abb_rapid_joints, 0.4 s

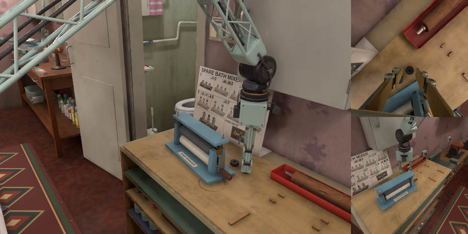R joints 7 51 89 0 41 45, 896 -104 54, 0 0 -100, -79 -61 0, 48. Torso joints 164. Base. Camera 151 -632 591, 58 72 -38, 78 -62 0
MoveAbsJ [6.9,50.7,88.5,0.4,40.8,45.4], vmax, fine, tool0;
g_MoveTo 48.4;
Set_torso [164.2];
Set_base [0.0,0.0,0.0];

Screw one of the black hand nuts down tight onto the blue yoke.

MoveAbsJ [7.0,51.7,88.8,0.4,39.4,45.3], vmax, fine, tool0;
Set_base [0.0,-0.1,0.0];
